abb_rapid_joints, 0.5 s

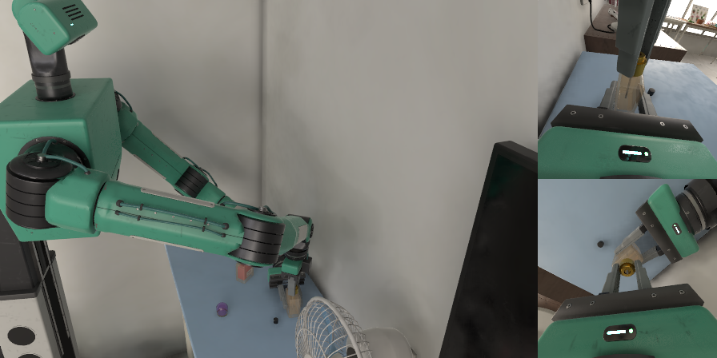R joints 76 10 -114 72 -95 61 -85, 605 -8 93, -1 1 -100, 48 88 1, 27. L joints 37 16 -65 48 138 -53 66, 604 -8 34, 4 -96 -27, -100 -4 0, 36. Torso joints 784. Base. Camera 374 -1012 975, 13 88 -46, 99 -14 1
T_ROB_R: MoveAbsJ [76.4,9.6,-113.9,71.5,-94.8,60.8,-85.3], vmax, fine, tool0;
T_ROB_R: g_MoveTo 27.2;
T_ROB_L: MoveAbsJ [37.2,16.2,-64.8,47.6,138.0,-53.4,66.0], vmax, fine, tool0;
T_ROB_L: g_MoveTo 35.8;
Set_torso [784.2];
Set_base [0.0,0.0,0.0];

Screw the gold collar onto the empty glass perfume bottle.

T_ROB_R: MoveAbsJ [75.6,9.9,-112.4,71.2,-95.7,61.8,-18.6], vmax, fine, tool0;
T_ROB_R: g_MoveTo 15.7;
T_ROB_L: MoveAbsJ [37.3,16.4,-65.0,48.2,137.8,-53.1,66.4], vmax, fine, tool0;
T_ROB_L: g_MoveTo 26.0;
Set_torso [781.9];
Set_base [0.0,0.2,0.0];
